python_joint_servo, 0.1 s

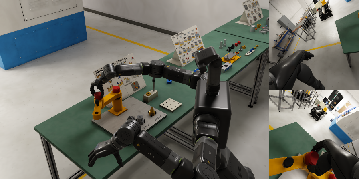R joints 95 20 -83 55 -123 77 -123, 692 -178 251, 0 0 -100, 94 -35 0, 43, tips 15 15 124, 25 72 125, 6 74 125, -10 43 56, -22 42 51. L joints 5 99 25 100 96 -80 14, 402 479 382, 0 0 -100, -100 1 0, 96, tips 15 12 123, 21 -106 124, 4 -106 125, -13 -107 122, -28 -104 102. Torso joints 322. Base. Camera 83 1227 1234, 21 -82 -53, -97 -23 -3
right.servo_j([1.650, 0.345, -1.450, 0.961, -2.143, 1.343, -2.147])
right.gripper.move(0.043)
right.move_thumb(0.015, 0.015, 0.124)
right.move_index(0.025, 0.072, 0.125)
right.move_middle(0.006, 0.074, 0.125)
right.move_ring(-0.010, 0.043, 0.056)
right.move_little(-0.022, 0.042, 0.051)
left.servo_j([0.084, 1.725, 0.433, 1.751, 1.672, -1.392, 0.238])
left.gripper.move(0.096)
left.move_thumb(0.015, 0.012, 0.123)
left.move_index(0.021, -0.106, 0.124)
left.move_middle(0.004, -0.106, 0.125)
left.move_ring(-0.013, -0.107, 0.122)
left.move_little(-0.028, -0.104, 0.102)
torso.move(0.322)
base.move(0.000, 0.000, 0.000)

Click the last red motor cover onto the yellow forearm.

right.servo_j([1.639, 0.343, -1.454, 0.956, -2.146, 1.333, -2.145])
right.gripper.move(0.028)
right.move_thumb(0.018, 0.048, 0.115)
right.move_index(0.023, 0.058, 0.121)
right.move_middle(0.006, 0.057, 0.119)
right.move_little(-0.021, 0.041, 0.051)
left.servo_j([0.080, 1.728, 0.433, 1.749, 1.674, -1.389, 0.238])
